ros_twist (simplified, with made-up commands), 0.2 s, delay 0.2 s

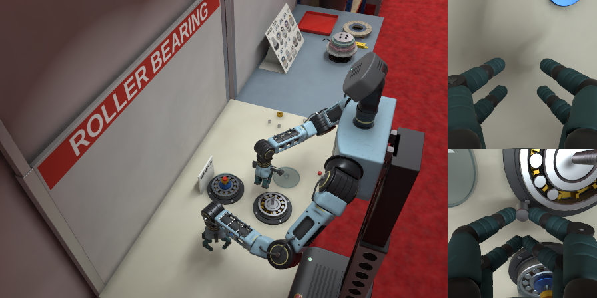R 402 -33 79, 0 0 -100, 5 100 0, 10, tips 19 -13 130, 19 13 130, -19 6 128, -19 -5 128. L 470 331 83, 0 0 -100, -87 -49 0, 37, tips 18 27 131, 19 -27 131, -19 -26 131, -19 26 131. Base. Camera 49 1047 1499, 31 -62 -72, -92 -40 -5

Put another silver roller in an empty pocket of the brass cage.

right_twist: {linear: {x: -0.002, y: 0.068, z: -0.044}, angular: {x: 0.00, y: 0.00, z: 0.07}}
right_gripper: {position: 0.000}
right_thumb: {thumb_x: 0.000, thumb_y: 0.000, thumb_z: 0.000}
right_index: {index_x: 0.000, index_y: 0.000, index_z: 0.000}
right_middle: {middle_x: 0.000, middle_y: 0.000, middle_z: 0.000}
right_ring: {ring_x: 0.000, ring_y: 0.000, ring_z: 0.000}
left_twist: {linear: {x: 0.000, y: 0.000, z: 0.000}, angular: {x: 0.00, y: 0.00, z: 0.00}}
left_gripper: {position: 0.037}
left_thumb: {thumb_x: 0.000, thumb_y: 0.000, thumb_z: 0.000}
left_index: {index_x: 0.000, index_y: 0.000, index_z: 0.000}
left_middle: {middle_x: 0.000, middle_y: 0.000, middle_z: 0.000}
left_ring: {ring_x: 0.000, ring_y: 0.000, ring_z: 0.000}
cmd_vel: {linear: {x: 0.000, y: 0.000}, angular: {z: 0.00}}
